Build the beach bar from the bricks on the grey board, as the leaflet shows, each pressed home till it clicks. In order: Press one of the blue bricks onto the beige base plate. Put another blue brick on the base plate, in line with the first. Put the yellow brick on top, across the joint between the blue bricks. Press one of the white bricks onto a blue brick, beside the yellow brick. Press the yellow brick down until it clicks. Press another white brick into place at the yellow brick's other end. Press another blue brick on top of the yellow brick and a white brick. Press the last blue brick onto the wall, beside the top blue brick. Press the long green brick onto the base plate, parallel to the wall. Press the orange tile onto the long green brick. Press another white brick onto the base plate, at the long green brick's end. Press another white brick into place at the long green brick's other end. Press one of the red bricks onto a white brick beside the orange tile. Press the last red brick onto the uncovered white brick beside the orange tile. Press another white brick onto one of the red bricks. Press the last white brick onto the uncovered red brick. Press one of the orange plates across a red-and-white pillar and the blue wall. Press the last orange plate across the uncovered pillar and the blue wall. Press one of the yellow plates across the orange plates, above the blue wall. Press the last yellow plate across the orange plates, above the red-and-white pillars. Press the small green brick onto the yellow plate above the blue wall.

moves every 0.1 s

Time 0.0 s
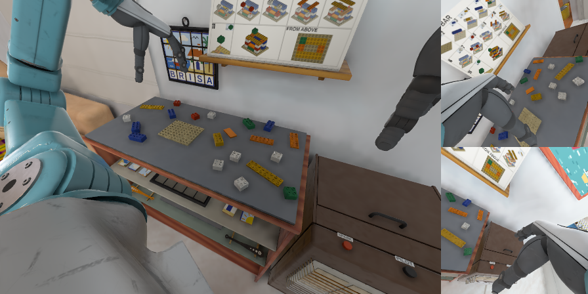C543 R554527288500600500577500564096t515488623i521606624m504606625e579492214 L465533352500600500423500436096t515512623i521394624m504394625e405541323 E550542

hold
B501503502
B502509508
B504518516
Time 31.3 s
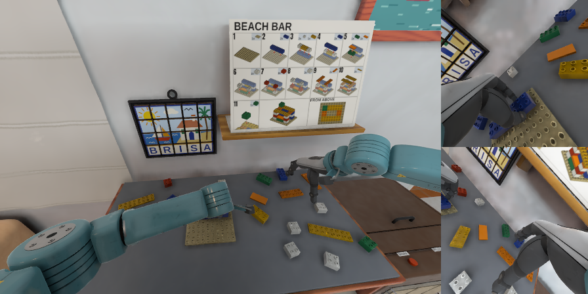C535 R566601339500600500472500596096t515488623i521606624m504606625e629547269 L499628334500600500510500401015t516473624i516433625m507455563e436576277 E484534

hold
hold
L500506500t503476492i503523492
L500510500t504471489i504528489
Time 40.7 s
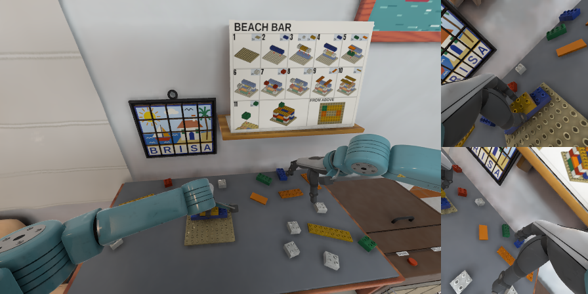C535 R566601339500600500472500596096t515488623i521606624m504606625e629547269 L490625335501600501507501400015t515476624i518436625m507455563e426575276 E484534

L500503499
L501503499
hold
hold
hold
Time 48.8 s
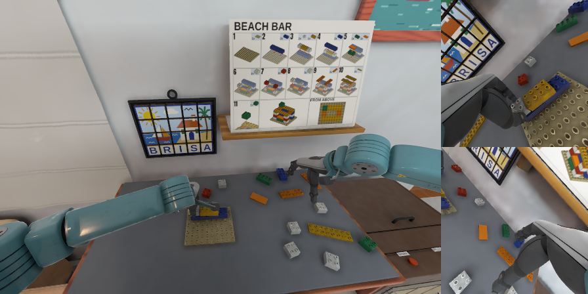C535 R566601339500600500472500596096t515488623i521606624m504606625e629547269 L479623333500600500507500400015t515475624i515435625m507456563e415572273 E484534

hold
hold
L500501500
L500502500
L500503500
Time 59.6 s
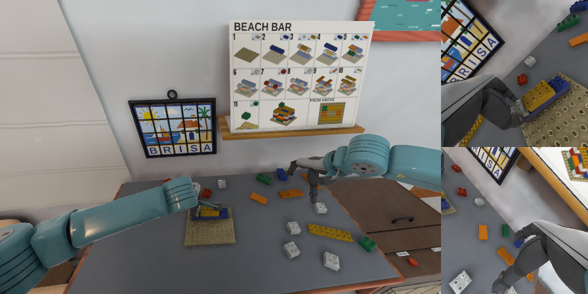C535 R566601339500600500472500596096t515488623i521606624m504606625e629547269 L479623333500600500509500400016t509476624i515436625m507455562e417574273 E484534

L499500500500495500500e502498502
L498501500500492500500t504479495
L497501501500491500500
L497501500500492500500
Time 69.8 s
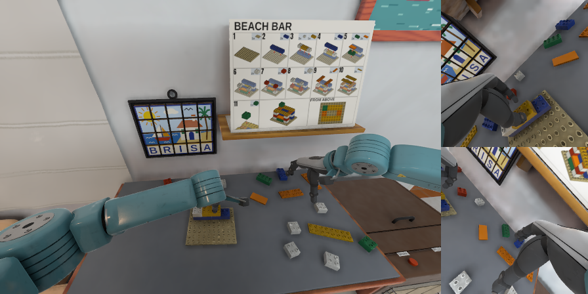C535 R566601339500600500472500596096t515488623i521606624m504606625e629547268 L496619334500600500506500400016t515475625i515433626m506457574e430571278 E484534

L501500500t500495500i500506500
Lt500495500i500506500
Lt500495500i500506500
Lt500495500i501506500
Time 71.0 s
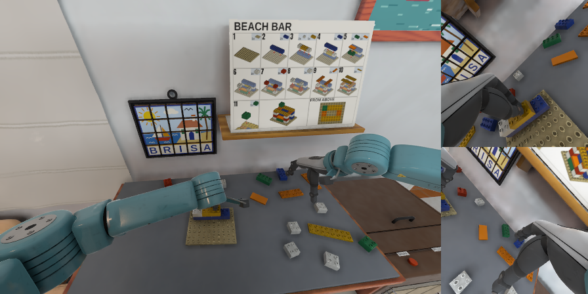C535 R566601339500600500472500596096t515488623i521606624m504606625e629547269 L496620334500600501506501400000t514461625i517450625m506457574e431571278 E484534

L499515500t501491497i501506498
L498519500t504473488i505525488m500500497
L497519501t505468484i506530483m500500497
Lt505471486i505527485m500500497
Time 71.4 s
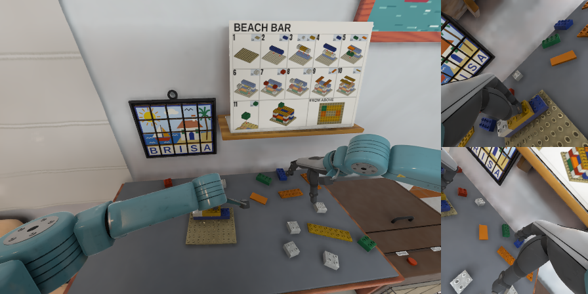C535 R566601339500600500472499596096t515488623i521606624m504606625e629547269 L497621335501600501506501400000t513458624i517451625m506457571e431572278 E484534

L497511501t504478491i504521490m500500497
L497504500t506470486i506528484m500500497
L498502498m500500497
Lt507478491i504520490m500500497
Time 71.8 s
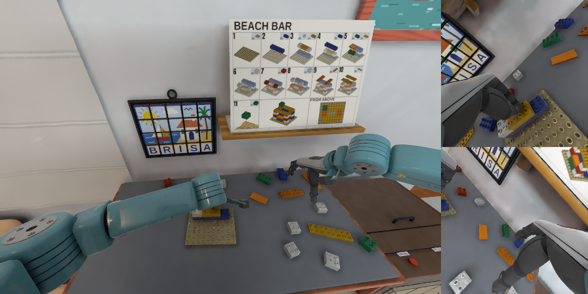C535 R566601339500600500472500596096t515488623i521606624m504606625e629547269 L496621334500600501506501400000t510456623i517452625m506457567e431572278 E484534

Lt506487496i502512495m500499498
L499502500
Lm500500501
Rm500499500 Lt505489496i501511495
Ri498500500m500485500 Lt505490496i501510496m500500502
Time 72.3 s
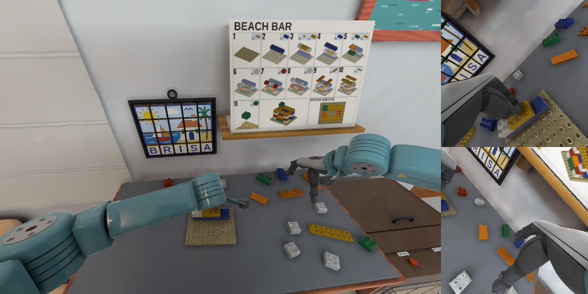C535 R566601339500600500472500596096t515488623i521606624m504606625e629547269 L496621334500600501506501400000t511458624i517450625m506456566e431572278 E484534

Ri496500500m500453485 Lt506483493i503517492
Ri495500500m501444465 Lt508470485i506529484m500500499
Ri496500500m502456453 Lm500500497
Rm502480462
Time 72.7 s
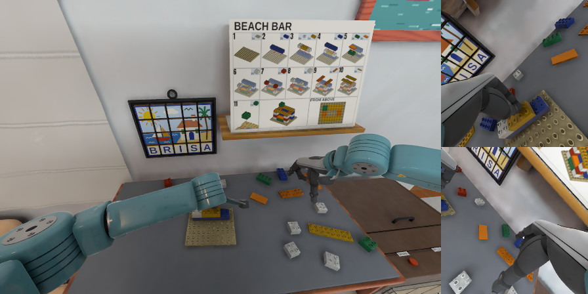C535 R566601339500600500472500596073t515488623i516605624m505547587e629547268 L496621334500600500506500400000t508450621i519460621m506456565e431572277 E484534

hold
Lt506506504i499490504m500500501
Lt506504503i500493502m500501503
L499498500t505506504i500491502m500500502
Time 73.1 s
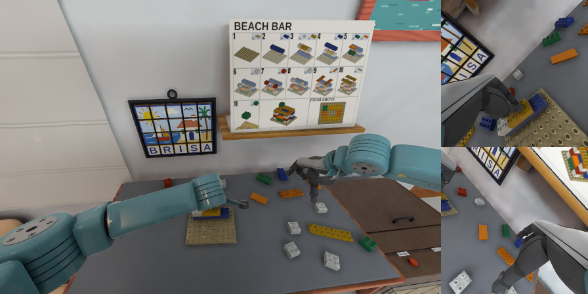C535 R566601339500600500472500596072t515488623i516605624m506543575e629547268 L496621334500600500506500400000t509450621i519460621m506456566e431572277 E484534

L498495499t504515504i499481504m500500502
L492490496500501500500t502526504i499474504m500502505
L481486491i499468505e477492498
L468483485500502500500t504523502i498476502m500500506e463490493
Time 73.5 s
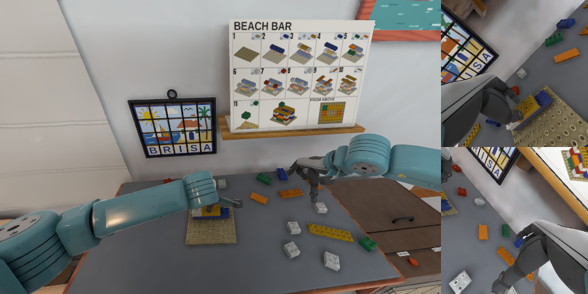C535 R566601339499600500472500596072t515488623i516605624m506543575e629547268 L491616332500600501505501400012t511473625i518433625m506458571e426570277 E484534

L455482479500503500500t503512500m500499504e451491486
L447481476500504500500i498495500e444491479
L444482474499504500500t502503499e443490472
L443483474499504500500t501501499e445490466
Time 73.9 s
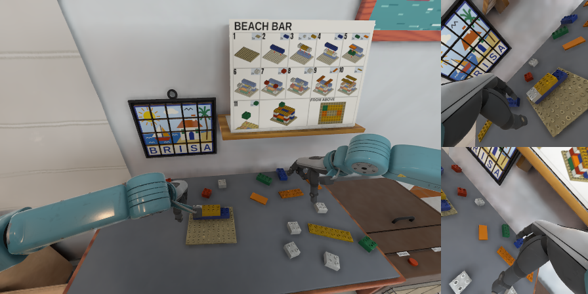C535 R566601339499600500472500596072t515488623i516605624m506543575e629547268 L469609322500600501500501400026t514481625i516425625m506456574e404567269 E484534

L443483473499504500500e447487461
L442485473499503500500t501500500e450486455
L442486473499504500500i499500501e454485449
L442489473499504501500e458485444
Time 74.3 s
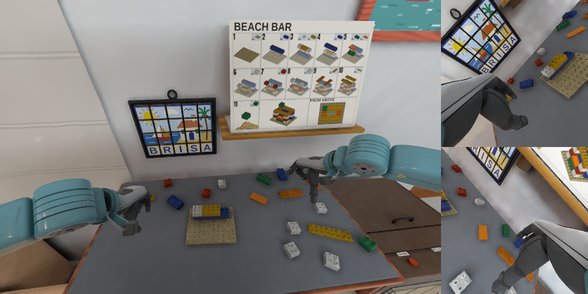C535 R566601339499600500472500596072t515488623i516605624m506543575e629547269 L445603310500600500494500400026t515482625i516424625m506456574e383562250 E484534

L442492473500504501500e463485438
L441494473500504500500i500501500
L441496472499504500500
L443498473499503500500
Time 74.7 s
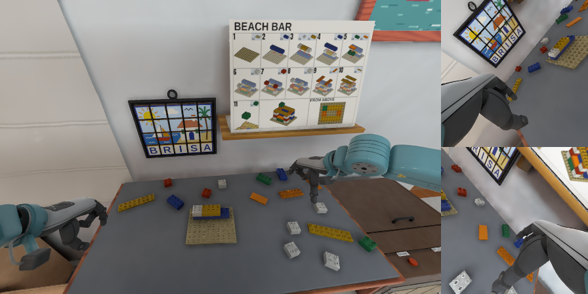C535 R566601339499600500472500596072t515488623i516605624m506543575e629547269 L420600299500600501488501401026t515482625i515425626m506456574e370555223 E484534

L448500476499503500500
L457501481500503500500
L469501487
L482502492
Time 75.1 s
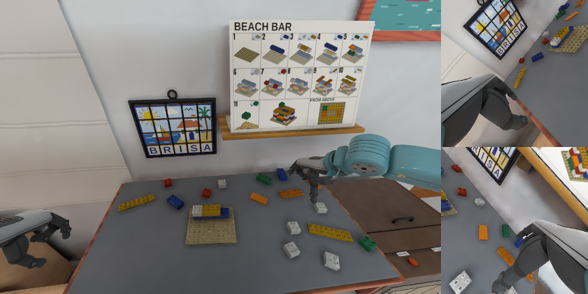C535 R566601339499600500472500596072t515488623i516605624m506543575e629547269 L404601292500600501485501401026t515482625i515425626m506456574e368550203 E484534

hold
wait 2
L500500500
hold
R499500499
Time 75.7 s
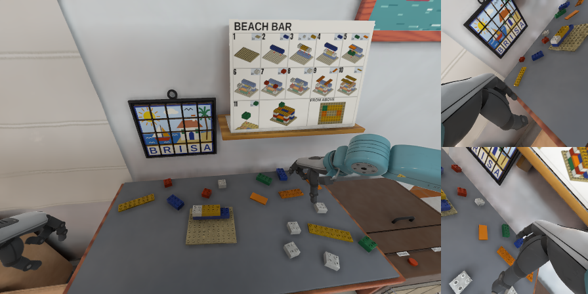C535 R566601339500600500473500596072t515488623i516605624m506543575e629547269 L404601291500600501485501401026t515482625i515425626m506456574e368550202 E484534

R497501498499500502500
R495501495497501505500
R492501493495502508500
R488501490494502510500
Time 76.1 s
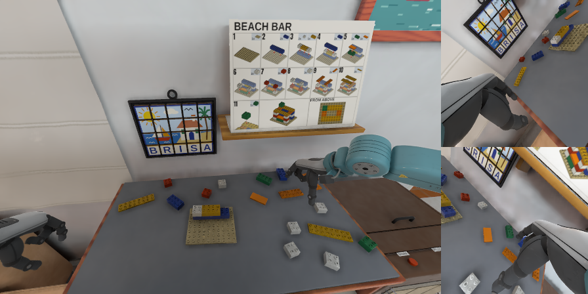C535 R563602337491600495474502597072t515488623i516605624m506543575e629547268 L404601291500600501485501401026t515482625i515425626m506456574e368550202 E484534

R485500488492503513500
R483499486490504516500
R481497485489506518500
R478494484487507521500
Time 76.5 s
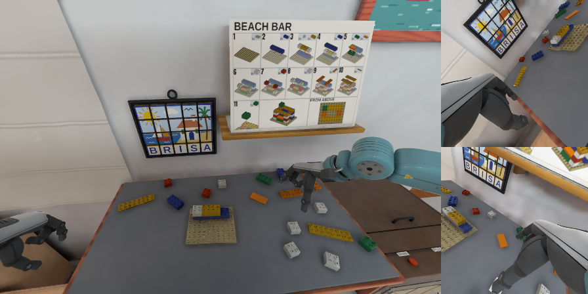C535 R555601330468593483479511597072t515488623i516605624m506543575e630547266 L404601291500600501485501401026t515482625i515425626m506456574e368550202 E484534

R476490483485508523500
R476485484484510525500
R476481486483512527500
R477477488481513529500
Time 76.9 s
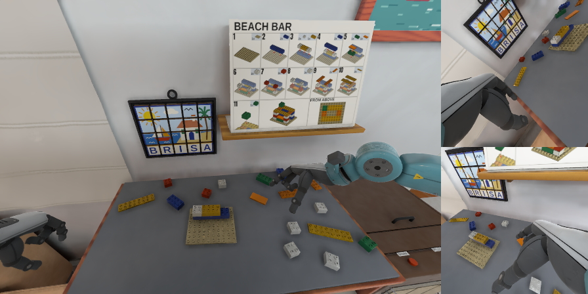C535 R543593323434569471487527595072t515488623i516605624m506543575e631547264 L404601291500600501485501401026t515482625i515425626m506456574e368550202 E484534

R479473491479515530500
R482468496477517531500
R487465501476518532500
R492464507475520533500
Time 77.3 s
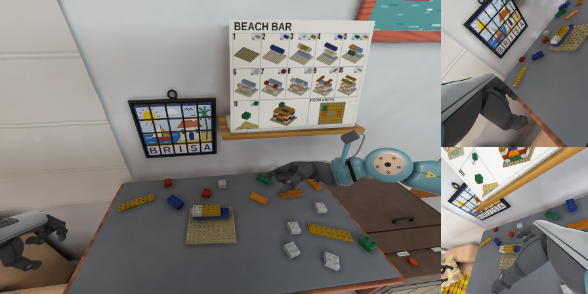C535 R536580322408529474491550586072t515488623i516605624m506543575e632547260 L404601291500600501485501401026t515482625i515425626m506456574e368550202 E484534

R499464513473522534500
R505465518471523534500
R513469523470524534500
R520475526468525534500
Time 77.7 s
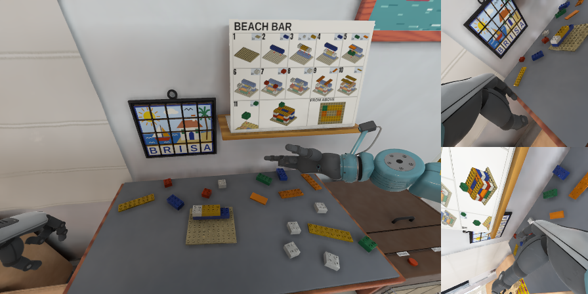C535 R537563330403477506486576564072t515488623i516605624m506543575e633547256 L404601291500600501485501401026t515482625i515425626m506456574e368550202 E484534

R528482529467526533500
R534491529466527533500
R538500528466528532500
R541510524465528532500
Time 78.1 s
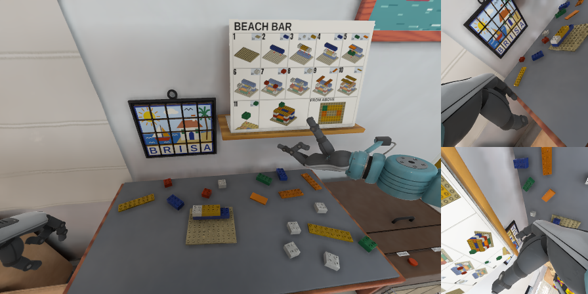C535 R554559346440452564461587529072t515488623i516605624m506543575e634548251 L404601291500600501485501401026t515482625i515425626m506456574e368550202 E484534

R543519519464527531500
R542527512464526530500e501498489
R541533505464527529500e500501489
R540537498464528528500e501502487
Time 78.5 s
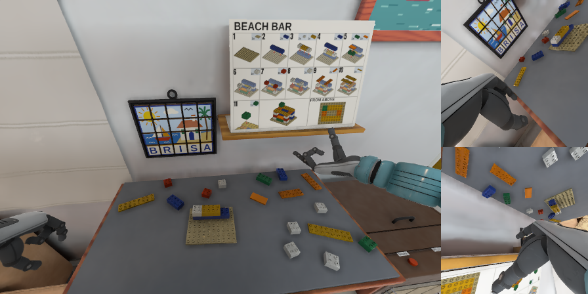C535 R574571351488479597432573507072t515488623i516605624m506543575e634547246 L404601291500600501485501401026t515482625i515425626m506456574e368550202 E484534

R538540490463528529500e500501487
R534540482464528529500e500501486
R528540474464527528500e500503484
R519538468465525526500e500504485
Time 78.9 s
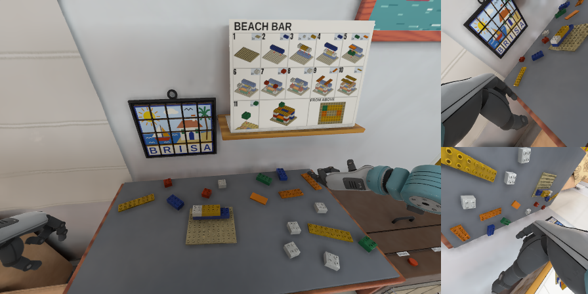C535 R589590343525534591410543509072t515488623i516605624m506543575e635548239 L404601291500600501485501401026t515482625i515425626m506456574e368549202 E484534

R511535463466523525500e500504485
R504530460468521523500e499502488
R498526459470518522500e499503487
R493520460471516521500e499503489
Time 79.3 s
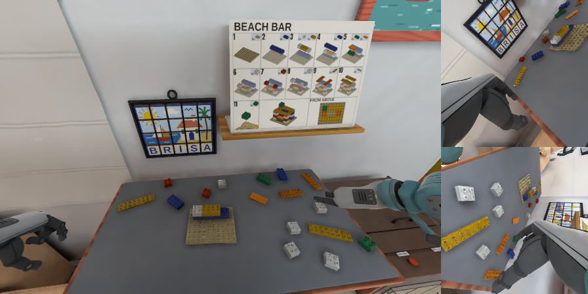C535 R590604325528577557404518522072t515488623i516605624m506543575e634550234 L404601291500600501485501401026t515482625i515425626m506456574e368550202 E484534

R491515461473514519500e498505491
R488510464475512517500e499505491
R487506467478510515500e499503492
R488503470480508513500e499502493
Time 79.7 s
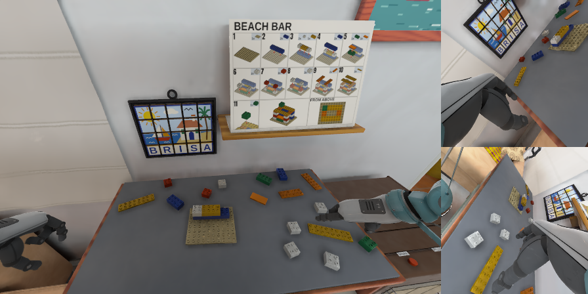C535 R585608308514596523406505534072t515488623i516605624m506543575e634551229 L404601291500600501485501401026t515482625i515425626m506456574e368550202 E484534

R490501474483507511500e499501493
R491499479486505509500e499502496
R492499483489504508500e499502495
R494499487491503506500e499501498
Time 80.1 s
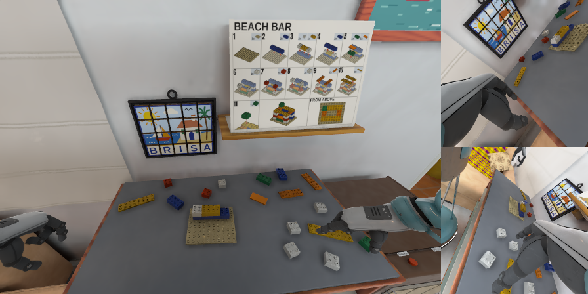C535 R580608299502600504409500541072t515488623i516605624m506543575e633552227 L404601291500600501485501401026t515482625i515425626m506456574e368549202 E484534

R496499492494502503500e500500499
hold
R499500499499500501500
hold
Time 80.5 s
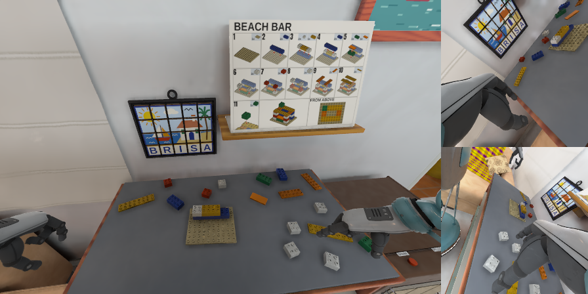C535 R580608298500600500409500542072t515488623i516605624m506543575e633552227 L403601291500600501485501401026t515482625i515425626m506456574e368550202 E484534

hold
hold
hold
R501505500t500502501i500492502
R501511500t500508501i500487501
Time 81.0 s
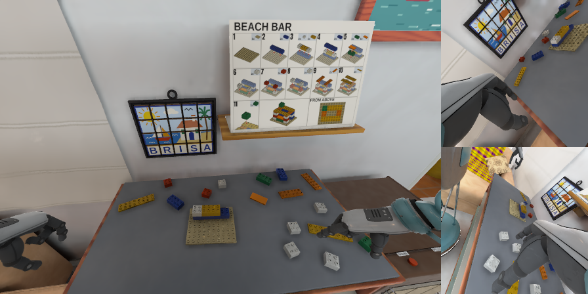C535 R580610297500600500409500542069t515488623i516601625m506543575e633552227 L404601291500600501485501401026t515482625i515425626m506456574e368550202 E484534

R500515500t500511501i500484501
R500518501t500513501i500488500
R500522500501500500500t500510501i500488500
R501524500i500494500
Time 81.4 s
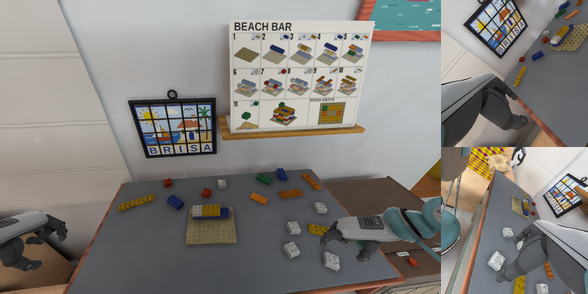C535 R580617298500600500409500542048t515502626i516586625m506543575e633552228 L404601291500600501485501401026t515482625i515425626m506456574e368550202 E484534

R501521500t500503498i500495500e500504505
R500517501t500507499i500497500
R500513500t500509499
R500510500t500502500i500495500
